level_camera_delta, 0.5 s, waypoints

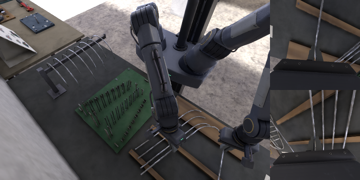R 150 630 162, 24 90 -36, -51 43 75, 4. L 358 628 161, 0 100 0, -91 0 42, 5. Base. Camera 684, -1 81 59, 100 1 0

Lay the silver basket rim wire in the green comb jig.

R423407578500500500496 L422408578500500500495 B500500500
